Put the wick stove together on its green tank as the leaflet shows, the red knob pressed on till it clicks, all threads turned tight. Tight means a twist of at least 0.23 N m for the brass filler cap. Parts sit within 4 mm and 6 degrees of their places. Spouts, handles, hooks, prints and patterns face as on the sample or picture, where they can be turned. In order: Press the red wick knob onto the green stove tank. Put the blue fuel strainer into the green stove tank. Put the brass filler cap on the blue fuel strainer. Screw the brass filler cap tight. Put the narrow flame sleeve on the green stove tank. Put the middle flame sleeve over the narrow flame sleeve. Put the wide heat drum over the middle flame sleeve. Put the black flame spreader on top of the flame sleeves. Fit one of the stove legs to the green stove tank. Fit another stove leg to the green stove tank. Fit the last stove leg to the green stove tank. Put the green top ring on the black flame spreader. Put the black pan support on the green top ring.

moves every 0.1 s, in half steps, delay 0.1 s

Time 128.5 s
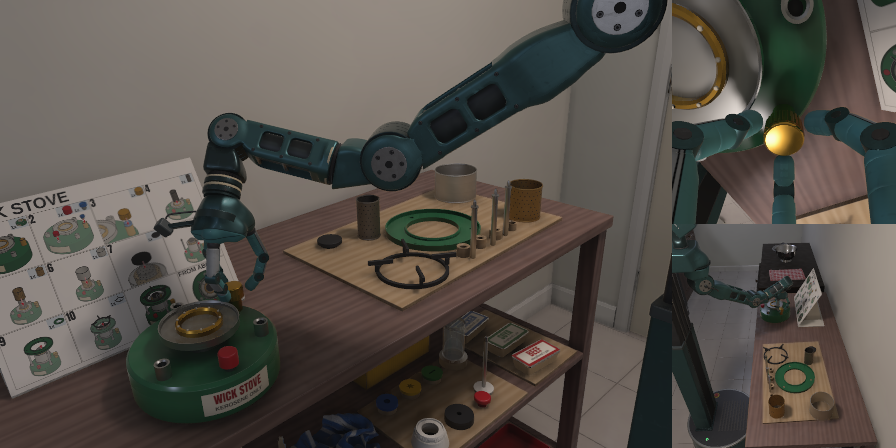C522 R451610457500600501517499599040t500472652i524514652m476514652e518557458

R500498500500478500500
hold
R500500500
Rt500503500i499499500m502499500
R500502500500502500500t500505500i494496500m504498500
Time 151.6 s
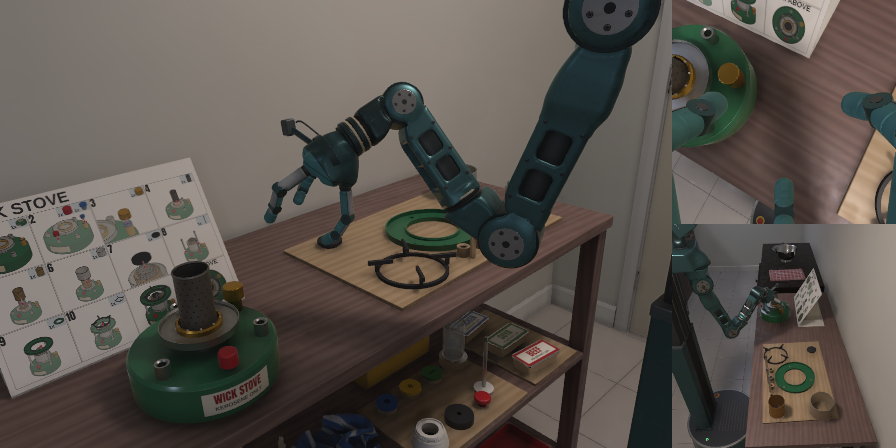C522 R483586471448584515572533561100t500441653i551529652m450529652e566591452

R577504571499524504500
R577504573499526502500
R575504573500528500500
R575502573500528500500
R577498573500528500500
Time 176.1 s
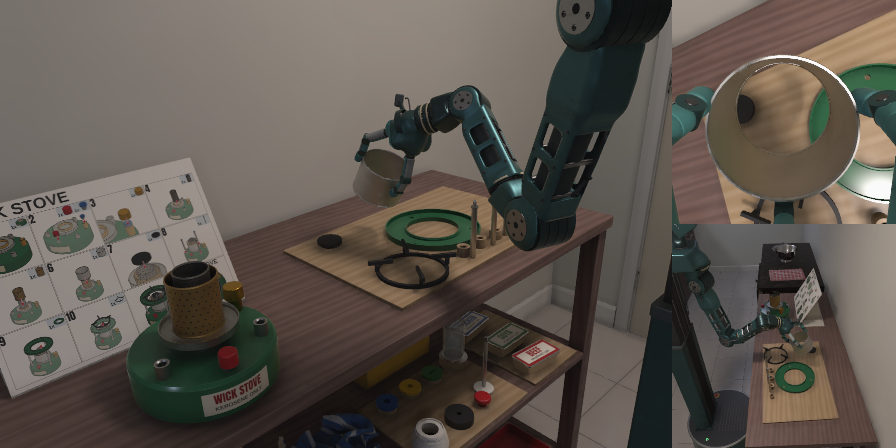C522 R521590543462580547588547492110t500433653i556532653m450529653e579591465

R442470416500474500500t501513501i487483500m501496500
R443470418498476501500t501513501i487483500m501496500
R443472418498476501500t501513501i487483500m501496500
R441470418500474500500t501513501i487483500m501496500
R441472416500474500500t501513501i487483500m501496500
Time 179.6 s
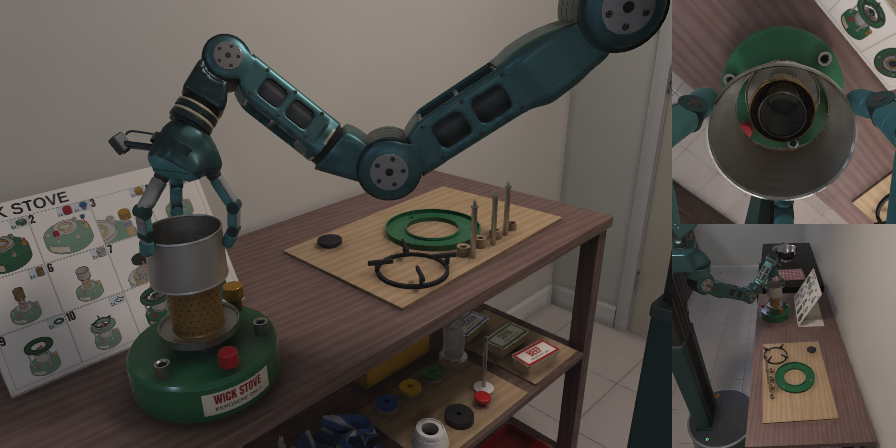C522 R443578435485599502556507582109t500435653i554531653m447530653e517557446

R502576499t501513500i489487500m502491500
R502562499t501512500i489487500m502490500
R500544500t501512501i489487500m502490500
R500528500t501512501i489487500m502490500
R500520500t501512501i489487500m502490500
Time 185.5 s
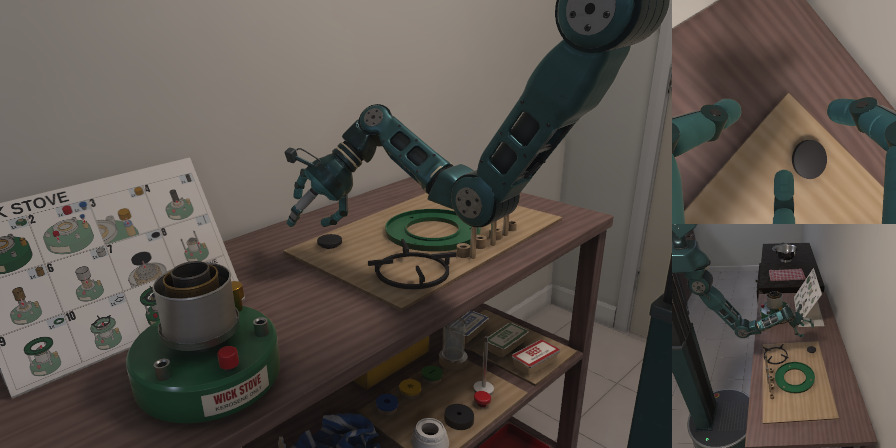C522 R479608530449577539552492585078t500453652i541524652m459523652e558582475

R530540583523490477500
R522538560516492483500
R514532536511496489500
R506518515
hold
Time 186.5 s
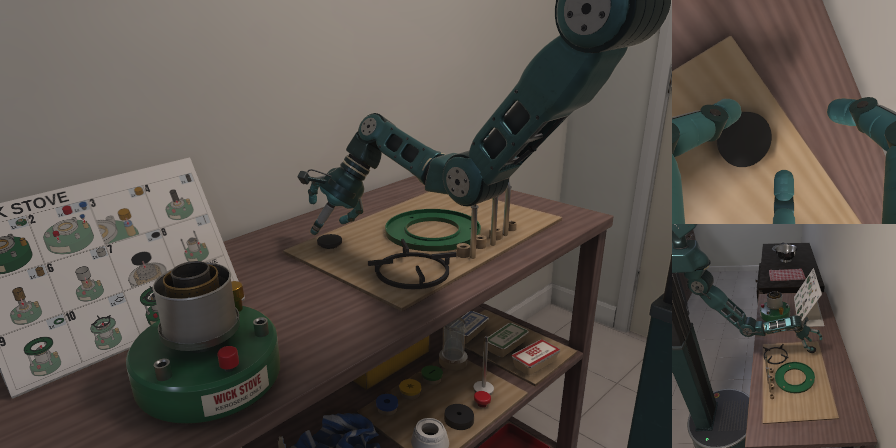C522 R487618550459577549542468585078t500453652i541524652m459524652e557577484

R501534502
R501538502
R500536500
R500528500
R500514500
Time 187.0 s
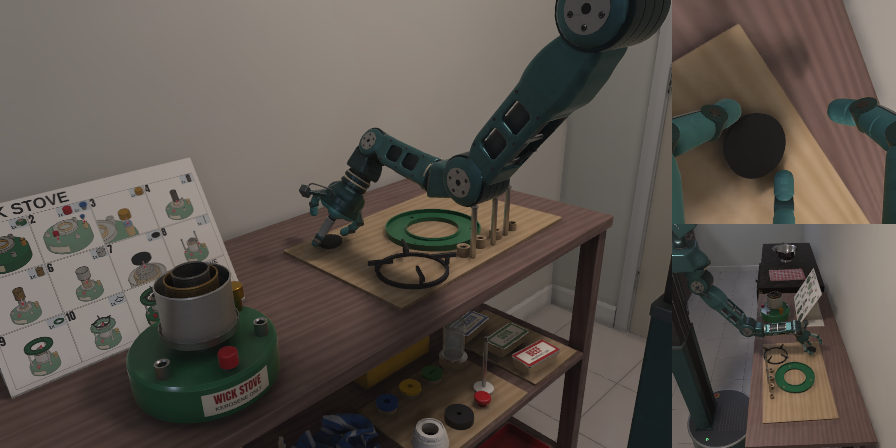C522 R487627550459577549542468585078t500453652i541524652m459524652e557577483

hold
hold
Rt500505500i495497500m505497500
Rt500511500i491495500m510495500
Rt500511500i490494500m510494500
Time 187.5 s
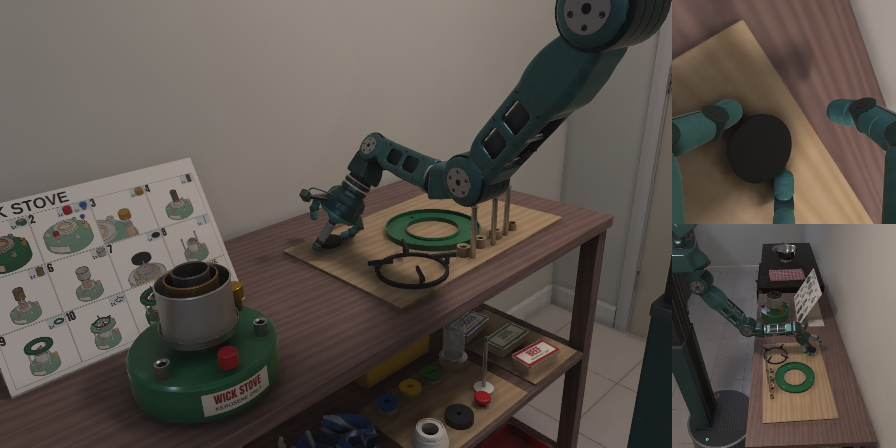C522 R487629550459577549542468585073t500455652i539523652m461522652e557577483

R500500500t500505499i493496499m507496499
Rt500508497i489494497m512493496
Rt500513496i485492495m518489494
Rt500514496
Rt500517496i490494497m519489494
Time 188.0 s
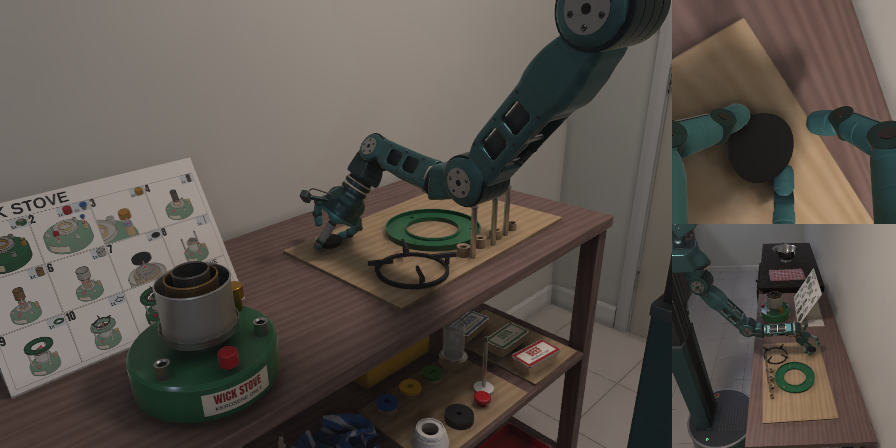C522 R487629550459577549542468585053t500460652i523513649m466519652e557577483

hold
Ri498499499
R499488498
R497470495500498500500
R489456476497496503500
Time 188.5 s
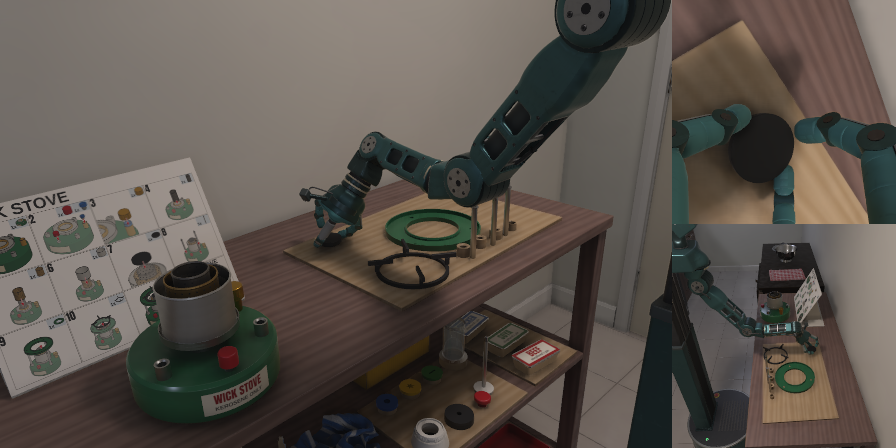C522 R487627550459577549542468585048t500461652i516509647m466520652e557577483

R480452449492496508500
R472458425489494511500
R466462412487492512500
R463462406487492512500
R463462406488490509500
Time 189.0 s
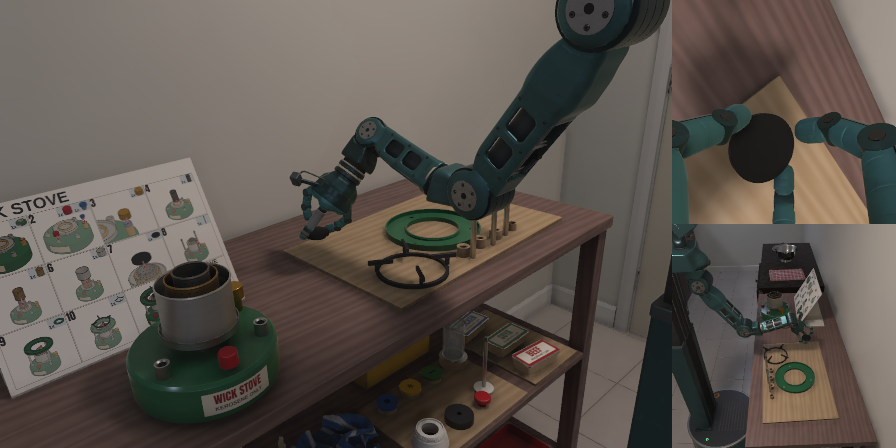C522 R480616533450577540540479589048t500461652i516509647m466520652e557581477

R463460406489486507500
R461458407491486506500
R461456407493484506500
R463454406495482503500
R463454408496480501500
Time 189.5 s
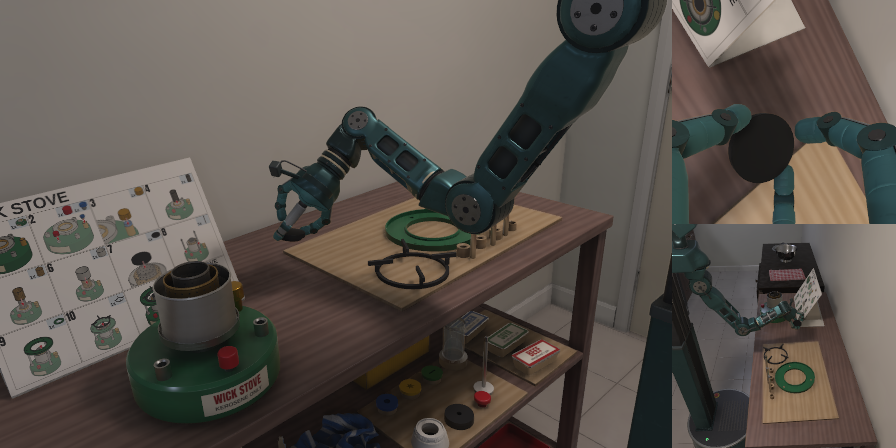C522 R469605507441576527529488595048t500461652i516509647m466520652e555583469

R462452411496480501500
R461450409498480501500
R463452408500480500500
R463452408502484499500
R463454406504486499500
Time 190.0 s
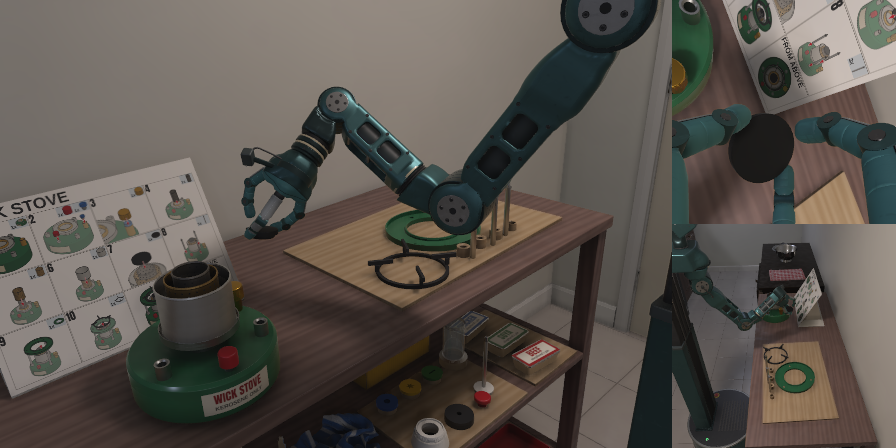C522 R459592482437576516512489599048t500461652i516509647m466520652e547581465

R462456405508488498500
R462456405510492497500
R460458403512496497500
R460462403514498496500
R462466403515502494500
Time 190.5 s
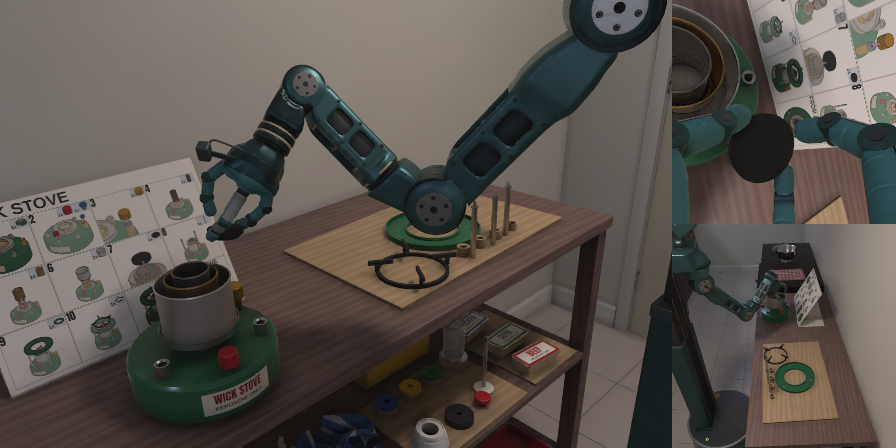C522 R448580457438577518504481598048t500461652i516509647m466520652e535576455

R462470405515504494500
R468482419513504494500
R478498442512504497500
R487506468
R495504489502500499500
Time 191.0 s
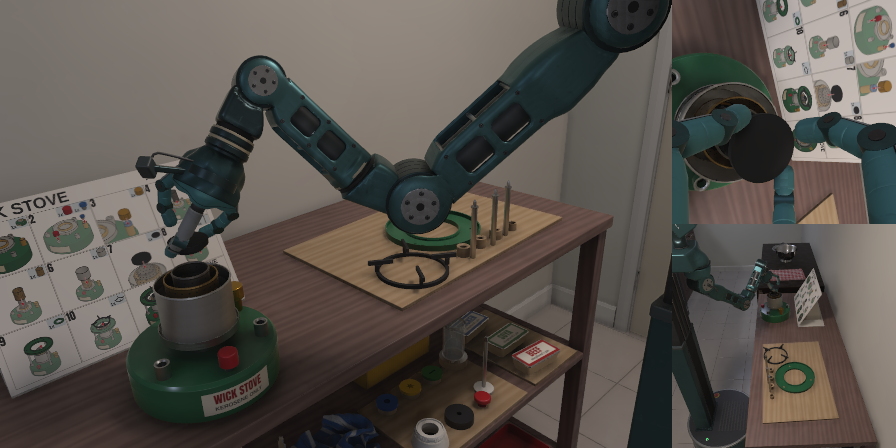C522 R440576436443577530506468595048t500461652i516509647m466520652e525568439

R500500500
hold
hold
R500518500
R502534501498500499500
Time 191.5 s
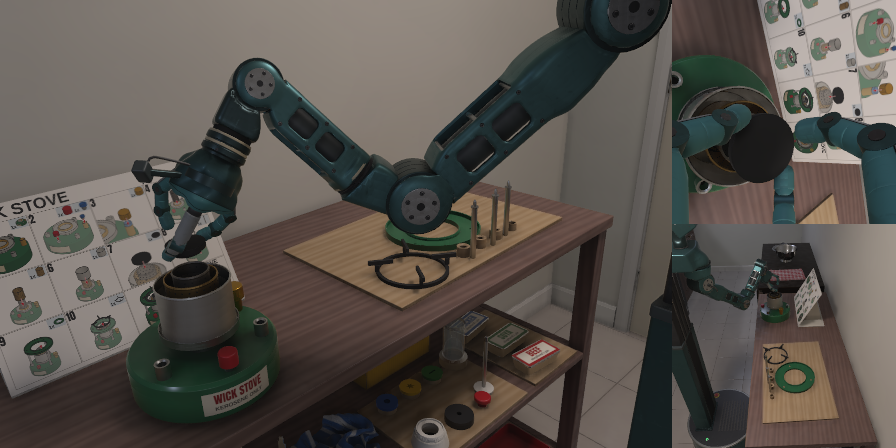C522 R439577436443577530506468595048t500461652i516509647m466520652e525568438

R503536503
R501528502500500500500
R500522500
R501516498
R502508499
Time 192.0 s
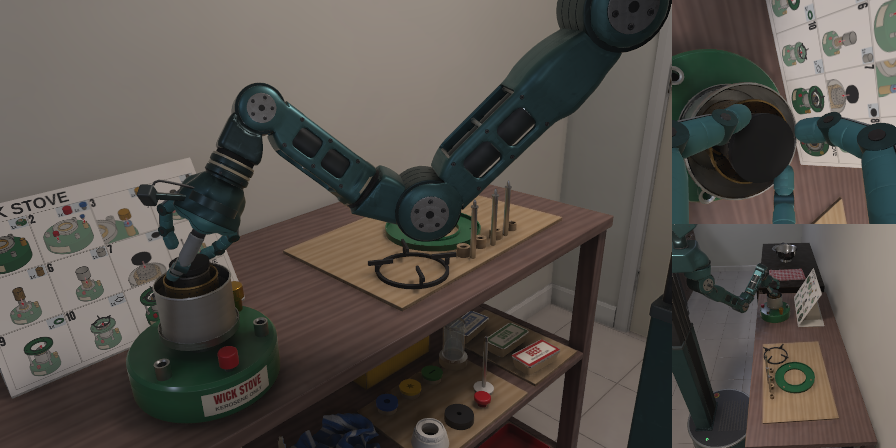C522 R440585436443577529506468595048t500461652i516509647m466520652e528571439

R500502500
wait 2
Rt500508498m510494497
Rt500501500m501500500
Rt500499500i501501500m499500500
Rt500498500i502501500m499501500
Rt500498500i503502500m499501500
Rt500498500m498501500
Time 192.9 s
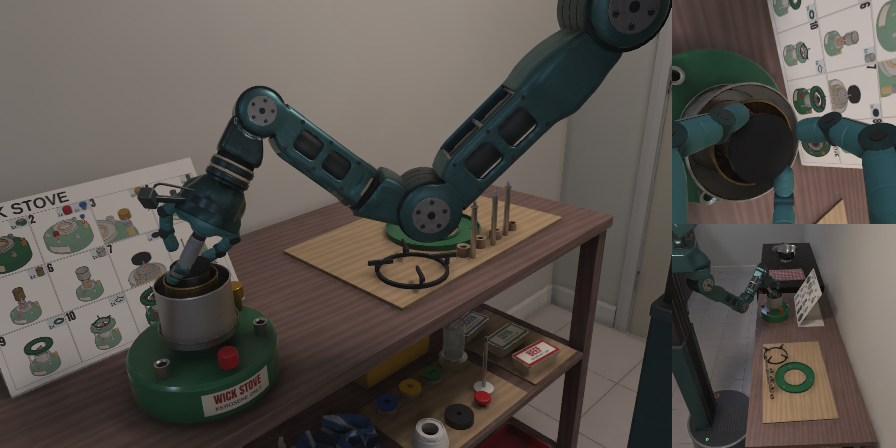C522 R440585436443577529506468595053t500459652i518510647m464521652e529571439

Rt500491500i514508504m493504500
Ri519511505m492504500
Rt500495500i518511505m495503500
Rt500501500i512507502m499500500
Rt500502500i506504501m502499500
hold
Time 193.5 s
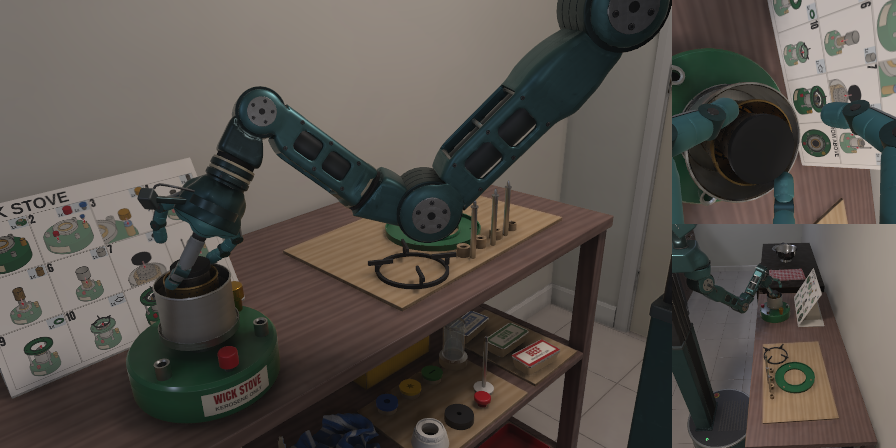C522 R440586436443577529506468595078t500451652i538522652m457525652e529571439

R500492500
R500476500i501501500
R500466500
R500466500
R500474500
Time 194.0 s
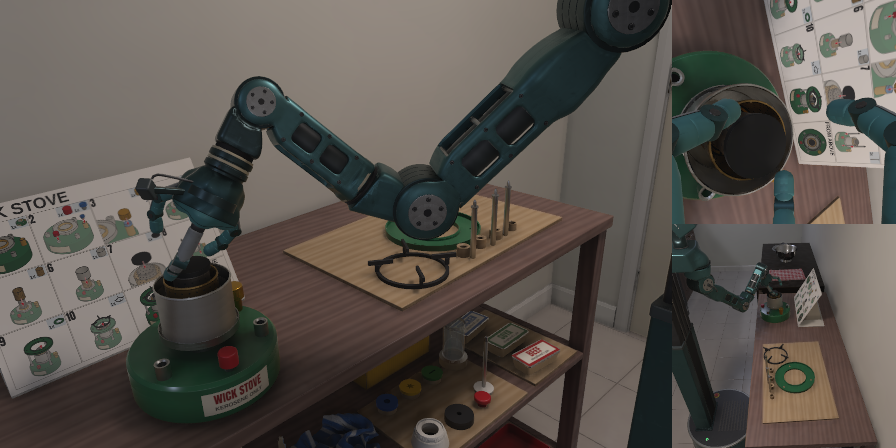C522 R440582436443577529506468595078t500452652i541523652m459524652e527570439

hold
hold
hold
R516498512494504502500t500506500i495497500m505497500
R534496526489510505500t500511500i490494500m510494500
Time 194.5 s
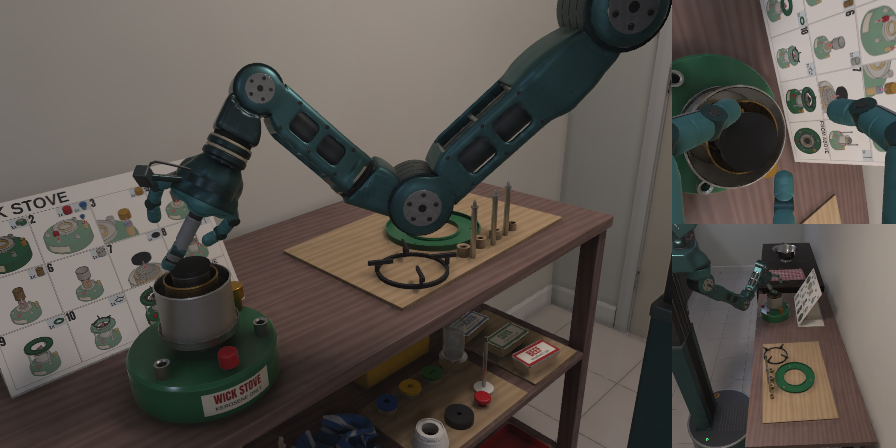C522 R440578436443577529506468595078t500452652i541524652m459524652e526568439

R554496541481516507500t500512500i490494500m510494500
R568494552475520509500t500512500i490494500m510494500
R578494560473522509500t500512500i490494500m510494500
R580494561472522510500t500512500i490494500m510494500
R580494561472524510500t500504500i493496500
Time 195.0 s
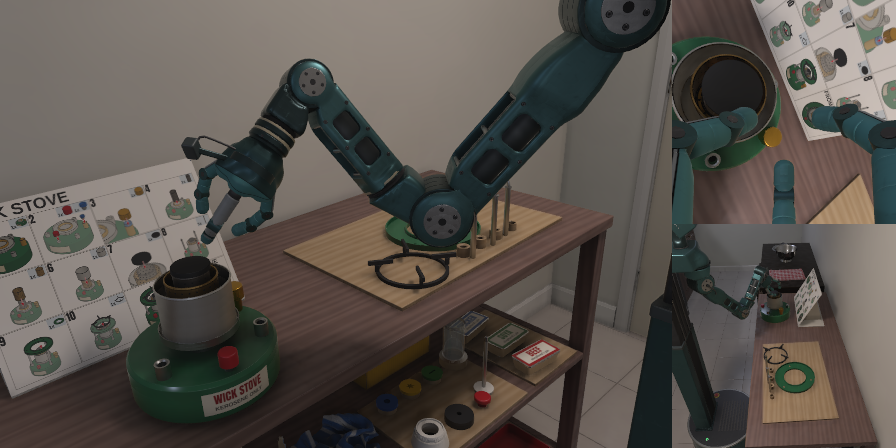C522 R454577447442578524521487597048t500469652i528516652m472516652e536578446

R581494563473526507500t500504498i495497498m505497498
R582496567474526505500t500502500i499499500m501499500
R583498571476528504500t500501500i499499500m501499500
R582500575478528504500t500505499i493496498m507496498
R580502576482530503500t500501500i499500500m501500500
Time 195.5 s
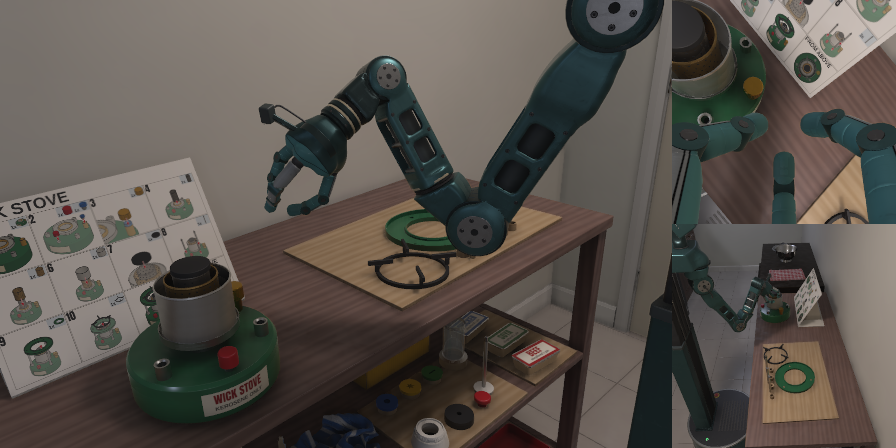C522 R476576464441579518543512589032t500476652i521512652m479512652e553586455

R580504576485530500500t500502500i498499500m502499500
R578504576489530499500t500506498i494496497m507496497
R577506579491532498500t500501500i499500500m501500500
R575508579494532500500t500505498i493496497m507496497
R575508581496532499500t500496502i504502503m496502503
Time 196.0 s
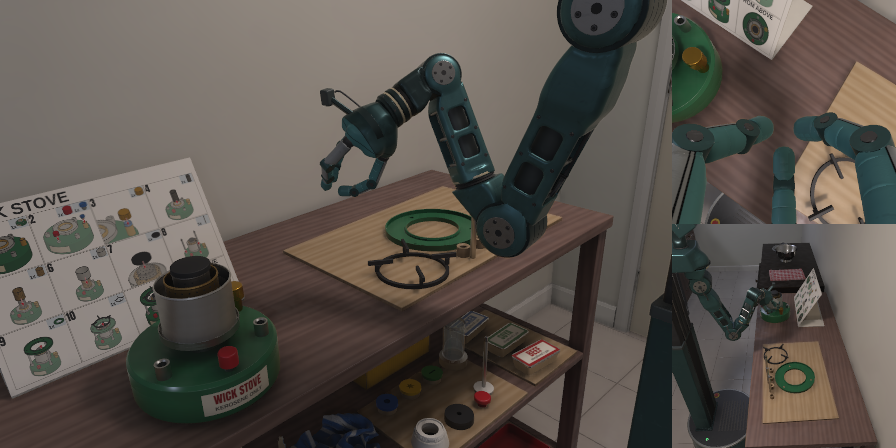C522 R498576485445580523565524572018t500482651i515509650m485508650e567590460

R575510581499532498500
R573510580499532498500t500496502
R575512579498534499500
R576512577496536499500m499501500
R580512574493536498500
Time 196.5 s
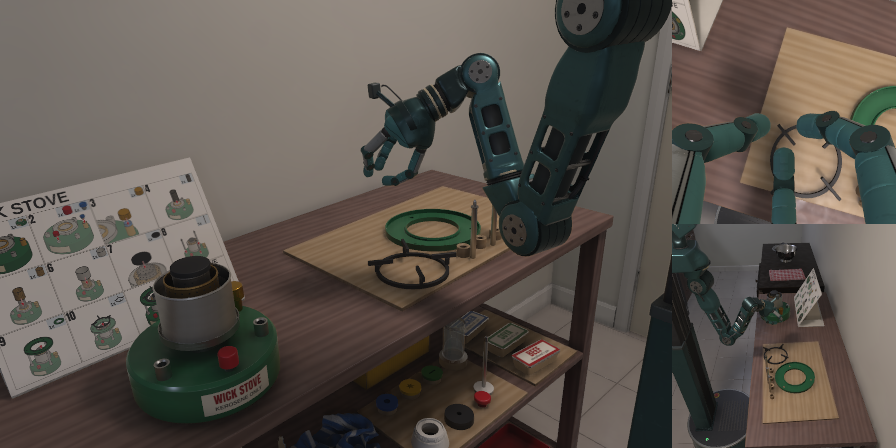C522 R519579506454581535583526549026t500478652i518511653m482510653e577591462

R581512572489534499500
R580512568487534499500
R579512562485534500500
R577512556483534498500
R573510549481534497500
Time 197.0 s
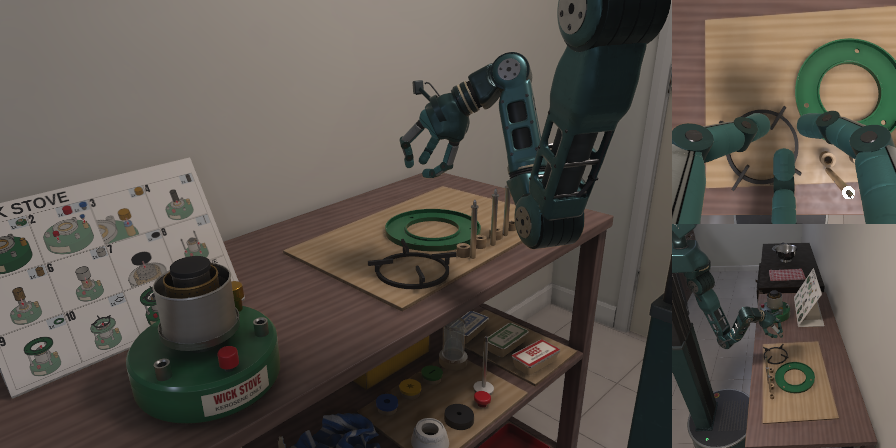C522 R541582525466586539594530517027t500478653i518511653m481511653e583591466

R571508543479534497500
R568510538479532497500
R565510534478530495500
R564510531478530494500
R562510529478530494500
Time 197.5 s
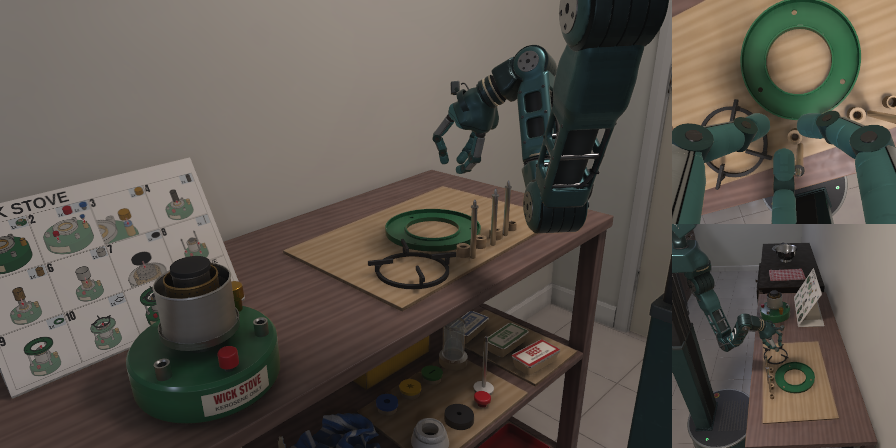C522 R560585536478593529594528483027t500478653i518511653m481511653e588588474

R561510527478530494500
R561510527478530494500
R563512527479530491500
R561514527480532489500
R559516526480530489500
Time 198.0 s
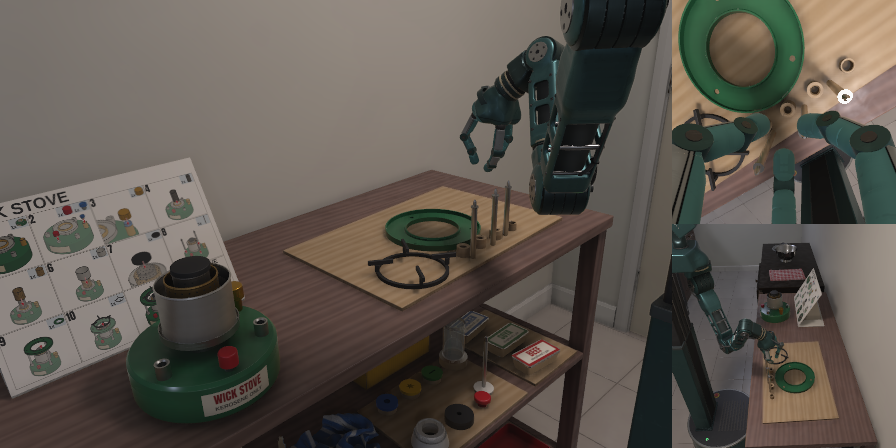C522 R577589543489599513587516453027t500478653i518511653m481511653e593584483

R554518525483528490500
R544520519487522491500
R530520513492514494500
R514512507497508497500
hold
